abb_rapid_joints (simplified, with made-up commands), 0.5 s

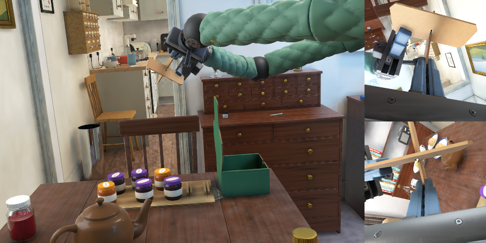R joints 67 30 -64 98 86 -32 34, 872 111 380, 34 90 -27, 55 -42 -72, 2. L joints 97 55 -97 101 141 -26 95, 877 149 443, 38 -86 -32, 83 17 53, 2. Torso joints 701. Base. Camera 803 1382 519, 5 -97 -23, -100 -4 -7
T_ROB_R: MoveAbsJ [67.2,30.0,-63.9,98.2,86.4,-32.4,33.5], v10, fine, tool0;
T_ROB_R: g_MoveTo 1.7;
T_ROB_L: MoveAbsJ [97.5,54.5,-96.9,101.1,141.1,-25.7,95.0], v10, fine, tool0;
T_ROB_L: g_MoveTo 1.6;
Set_torso [701.0];
Set_base [0.0,0.0,0.0];

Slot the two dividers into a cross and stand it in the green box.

T_ROB_R: MoveAbsJ [67.1,31.1,-63.1,98.9,87.6,-32.9,32.8], v40, fine, tool0;
T_ROB_R: g_MoveTo 0.0;
T_ROB_L: MoveAbsJ [96.0,55.4,-95.7,100.6,141.6,-26.9,93.5], v40, fine, tool0;
T_ROB_L: g_MoveTo 0.0;
Set_base [0.0,0.3,0.0];
